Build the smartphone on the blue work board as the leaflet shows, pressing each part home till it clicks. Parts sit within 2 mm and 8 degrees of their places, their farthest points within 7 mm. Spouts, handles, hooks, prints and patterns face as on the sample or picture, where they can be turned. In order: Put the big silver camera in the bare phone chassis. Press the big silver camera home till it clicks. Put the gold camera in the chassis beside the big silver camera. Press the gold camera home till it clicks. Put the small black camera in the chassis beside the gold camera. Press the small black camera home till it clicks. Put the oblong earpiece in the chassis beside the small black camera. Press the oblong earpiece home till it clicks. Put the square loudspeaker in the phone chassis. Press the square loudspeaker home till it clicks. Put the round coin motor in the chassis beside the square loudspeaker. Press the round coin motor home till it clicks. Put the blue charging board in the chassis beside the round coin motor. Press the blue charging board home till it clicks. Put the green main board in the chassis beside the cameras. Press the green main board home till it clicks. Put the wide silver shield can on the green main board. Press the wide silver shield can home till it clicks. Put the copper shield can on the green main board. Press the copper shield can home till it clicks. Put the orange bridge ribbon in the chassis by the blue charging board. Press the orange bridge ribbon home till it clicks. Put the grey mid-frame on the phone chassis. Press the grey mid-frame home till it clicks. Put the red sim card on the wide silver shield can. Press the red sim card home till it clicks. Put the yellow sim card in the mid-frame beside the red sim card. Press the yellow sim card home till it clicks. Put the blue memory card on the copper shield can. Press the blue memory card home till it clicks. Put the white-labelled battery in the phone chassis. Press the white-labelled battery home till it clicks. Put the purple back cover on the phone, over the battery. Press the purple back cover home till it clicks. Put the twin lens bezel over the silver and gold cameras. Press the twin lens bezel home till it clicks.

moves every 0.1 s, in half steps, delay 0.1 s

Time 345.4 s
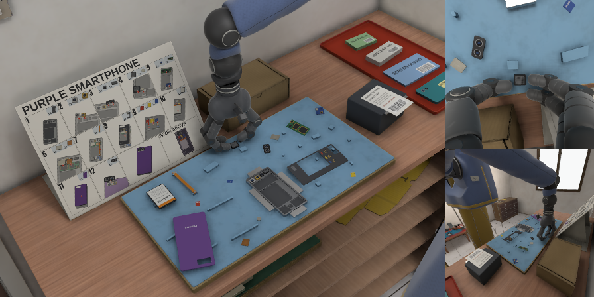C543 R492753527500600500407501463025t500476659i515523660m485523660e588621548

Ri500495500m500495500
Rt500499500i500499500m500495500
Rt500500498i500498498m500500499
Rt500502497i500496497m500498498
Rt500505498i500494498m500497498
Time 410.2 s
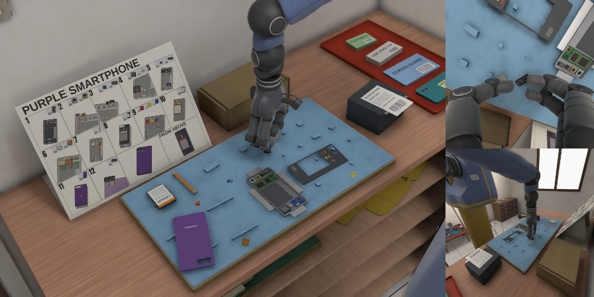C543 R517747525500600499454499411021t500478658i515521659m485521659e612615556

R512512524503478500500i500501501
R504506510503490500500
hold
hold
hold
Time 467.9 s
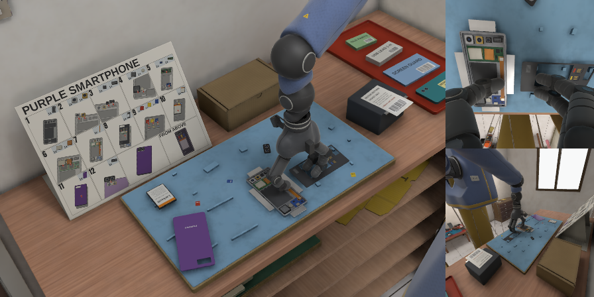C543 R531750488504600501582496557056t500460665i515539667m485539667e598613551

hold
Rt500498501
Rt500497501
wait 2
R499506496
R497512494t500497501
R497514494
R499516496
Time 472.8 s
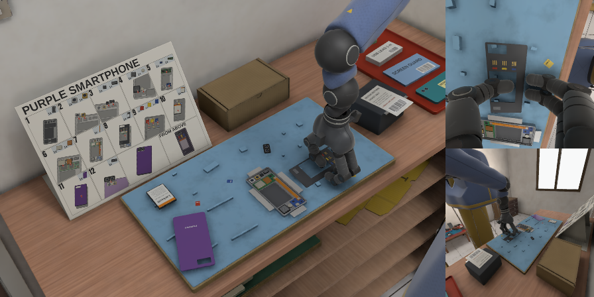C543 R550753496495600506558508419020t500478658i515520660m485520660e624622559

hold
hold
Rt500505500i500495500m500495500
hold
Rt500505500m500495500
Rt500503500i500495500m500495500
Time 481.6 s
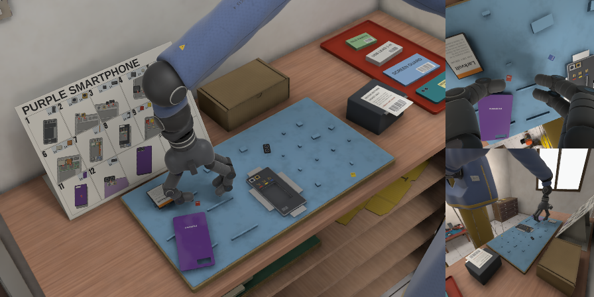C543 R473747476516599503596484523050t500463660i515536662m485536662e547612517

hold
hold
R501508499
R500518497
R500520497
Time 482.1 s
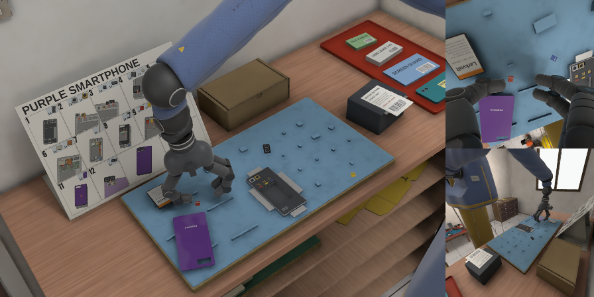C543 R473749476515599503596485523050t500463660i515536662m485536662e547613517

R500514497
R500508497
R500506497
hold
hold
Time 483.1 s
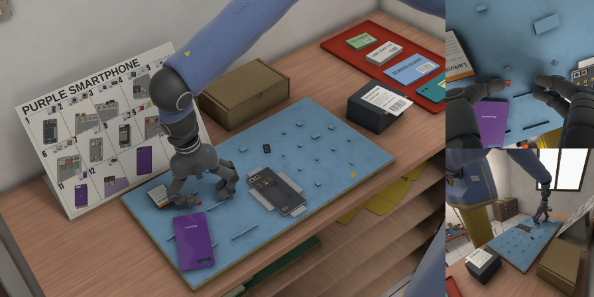C543 R476752479513599504593486534050t500463660i515536662m485536662e549613520

R519500529501456499500
R515500530501456499500
R512500527501462499500
R509500519500476497500
R507498510501488499500
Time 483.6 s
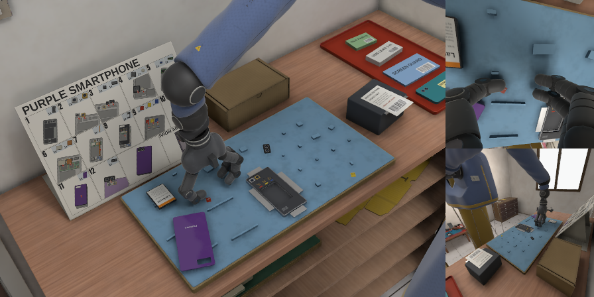C543 R480752487511599509576486564050t500463660i515536662m485536662e552608521

R503494503
R501488499
hold
R500494497500500500500
hold
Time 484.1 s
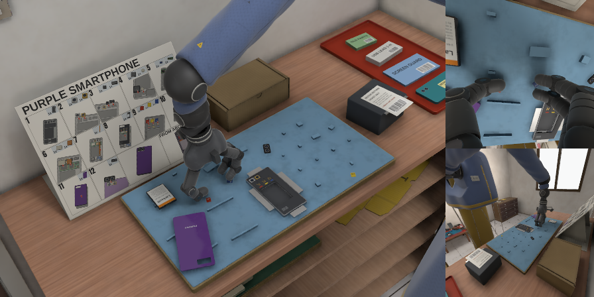C543 R480751488511599510574485565051t500463661i515536662m485536662e553606521

hold
R500494497
R500490497
R500486497
R500486497
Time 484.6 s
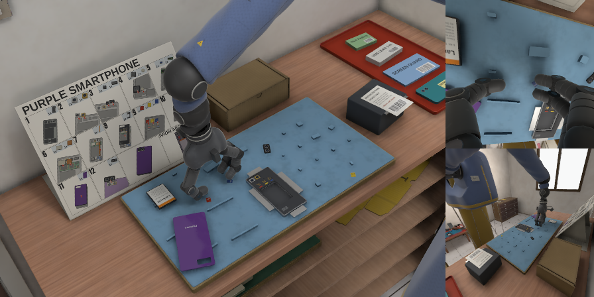C543 R480749488511599510574485565051t500463661i515536662m485536662e553605522

R500490497
hold
hold
R497500494499504501500t500505498i500496499m500496499
R495502489496508504500t500513498i500488499m500488499e508506509
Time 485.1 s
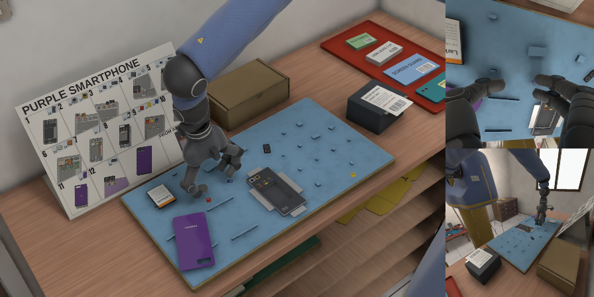C543 R480748487511599509575486564049t500464660i515535662m485535662e553605522

R493502484493512507500
R492500483491516511500t500509499i500489499m500489499
R492500483493518513500
R493500484493516510500i500494500m500494500
R493500487494510508500i500496500m500496500
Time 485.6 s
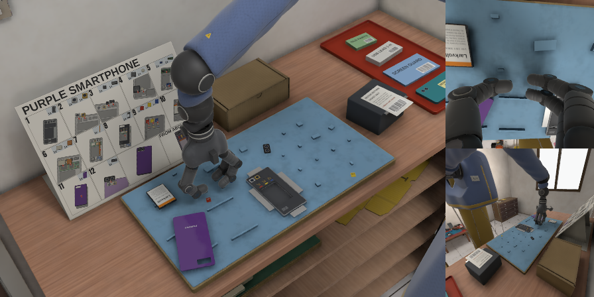C543 R478749484504600502584496555023t500476659i515521660m485521660e558607526

R495500489496508507500t500502500
Rt500503500
Rt500501499i500498499m500498499
Rt500503498i500496498m500496498
Rt500501500i500499500m500499500
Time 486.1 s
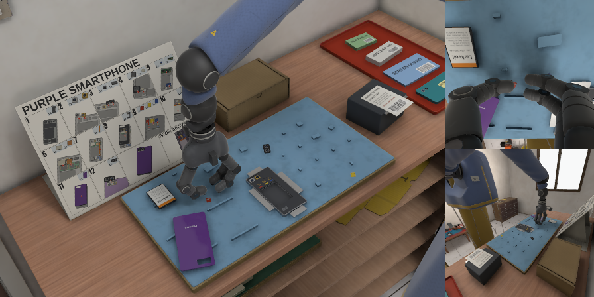C543 R477749482500600499586501550015t500479658i515517659m485517660e561610529

Rt500503499i500498499m500498499
R496498493500508500500t500501501i500502501m500502501
R493498487500516500500
R492498486500520500500
R490498487501518499500
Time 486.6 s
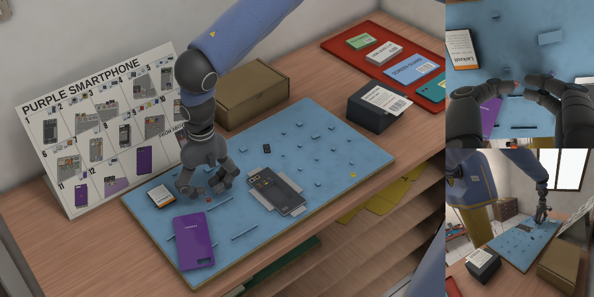C543 R476749480500600498591501541014t500481658i515517660m485517660e560611529

R495498491501510499500
hold
hold
R500508497
R500518497
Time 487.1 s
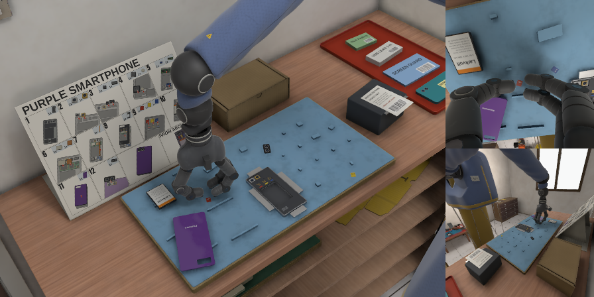C543 R475750480500600499593500537014t500481658i515518660m485518660e559613528

R500518497
R499514499
R499508499
R500504497
hold
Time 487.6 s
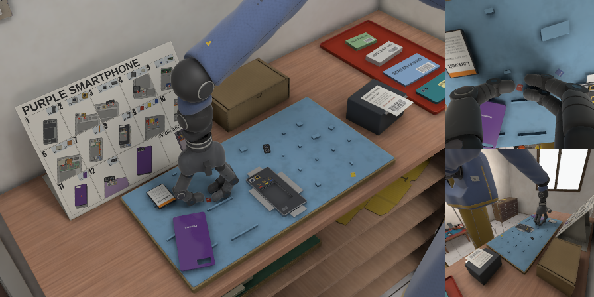C543 R475754480500600499593500537014t500481658i515517660m485517660e558615528

hold
Rt500505500i500496500m500495500
hold
Ri500496500
Rt500503500i500496500m500495500
Rt500503501i500496501
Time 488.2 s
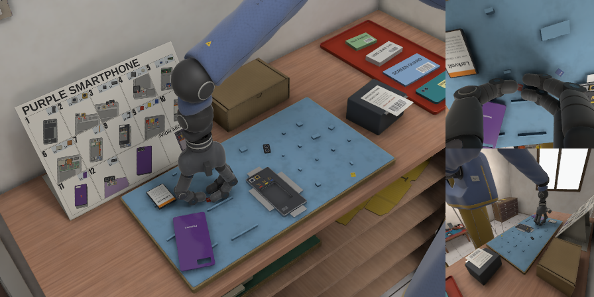C543 R475754479500600499593500537005t500486658i515513659m485513660e558615528

Rt500498500i500496500m500501500
Rt500498500i500495500
Rt500501499i500500499m500499499
Rt500503499i500500499m500497499
hold
Rt500503499
hold
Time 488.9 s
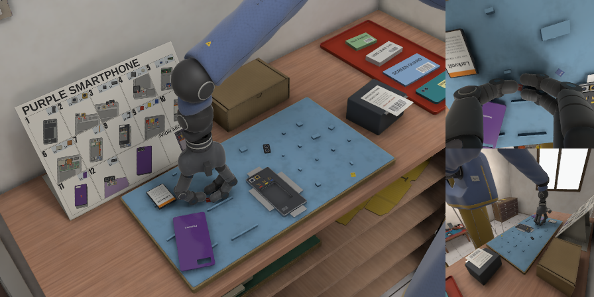C543 R475754479500600499593500537003t500486658i515509659m485513660e558615528

hold
R501496499
R501490499
R500480497
R501472499
R511468500500494500500
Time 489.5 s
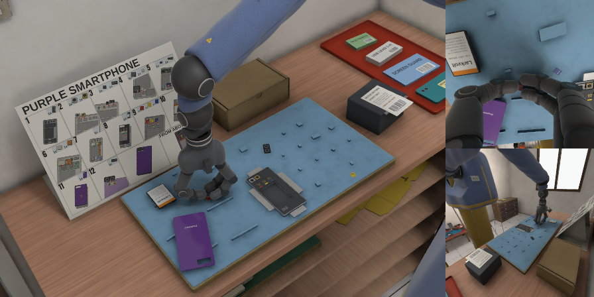C543 R475750480500600499593500537002t500487658i515509659m485513660e559613528

R528470504500488500500
R552476511500480500500
R572482517500472500500
R580490518500468500500e557474534
R579496519500468500500e553480530
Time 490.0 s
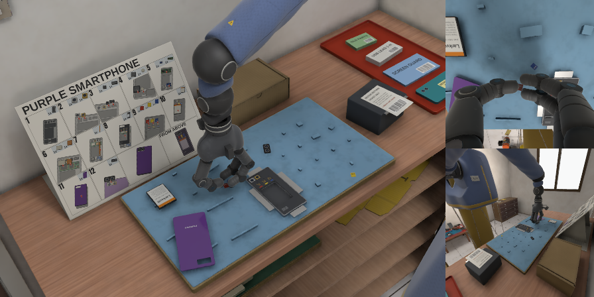C543 R491745484499600499583501556002t500487658i515509659m485513660e571605536

R573504516499470499500e549490528
R565512513499474499500
R542514510500484500500
R523514503501492499500
R508508500
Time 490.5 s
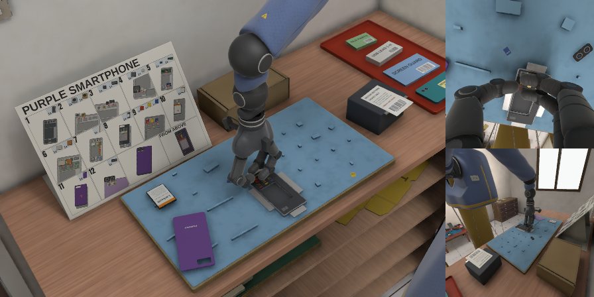C543 R505748488499600499570501571002t500487658i515509659m485513660e581604541

hold
hold
hold
R499504496500494500500
R499510496500490500500
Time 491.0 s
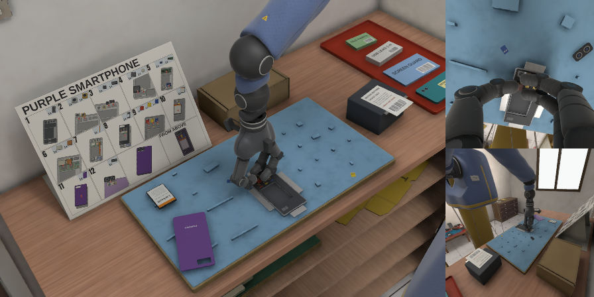C543 R505749488500600499568501573002t500487658i515509659m485513660e580604541

R499510496
R500506497500498500500
hold
Rm500495498
hold
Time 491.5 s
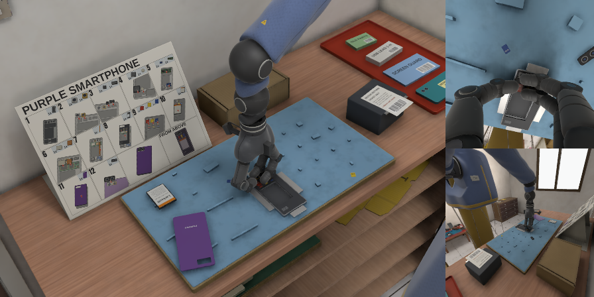C543 R505751488500600499566501575002t500487658i515509659m485513660e580606541

hold
Rt500501500m500498499
Rt500500499m500500499
Rt500498500i500502500m500502500
Rt500497500i500503500m500503500
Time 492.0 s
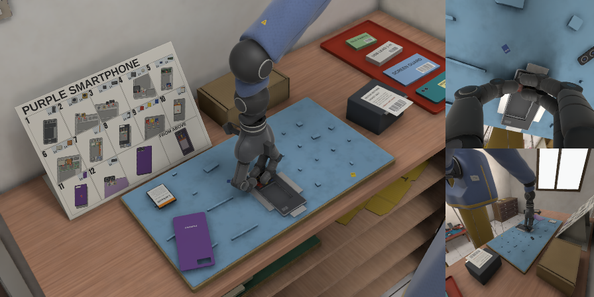C543 R505751488500600499566501575003t500486658i515510659m485514660e580606541

Rt500496500i500506500m500504500
Rt500497500i500505501
Ri500504501m500501500
hold
Rt500499501i500502501
hold
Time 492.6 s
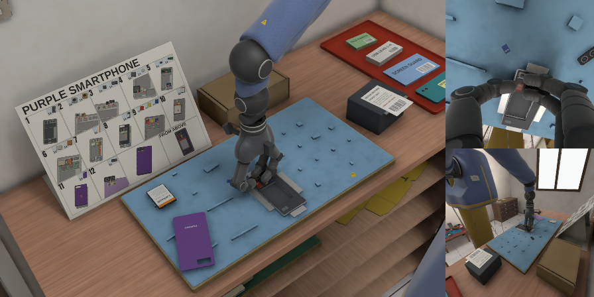C543 R505751488500600499566501575013t500482659i515517660m485517660e580606541

hold
R500496497t500493500i500507500m500507500
R500494494500502500500i500507500
R498494483500512500500
R497496470500522500500
R497498465500526500500
R497498467500526500500
